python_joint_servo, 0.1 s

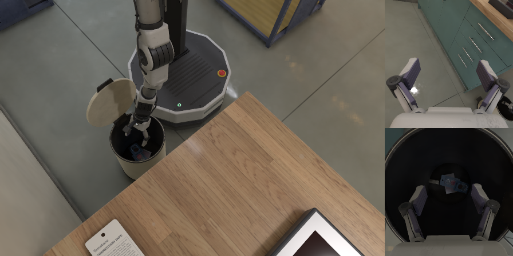R joints 29 10 40 -141 -26 33, 214 -448 346, 12 -42 -90, -96 -28 0, 79. L joints 125 45 117 112 -49 7, 580 316 962, 78 -53 -32, -46 -84 28, 96. Torso joints 679. Camera 710 -659 1593, -27 32 -91, 67 74 6
right.servo_j([0.499, 0.171, 0.701, -2.462, -0.451, 0.569])
right.gripper.move(0.079)
left.servo_j([2.183, 0.781, 2.047, 1.952, -0.858, 0.123])
left.gripper.move(0.096)
torso.move(0.679)

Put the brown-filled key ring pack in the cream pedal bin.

right.servo_j([0.697, 0.187, 1.059, -2.549, -0.574, 0.646])
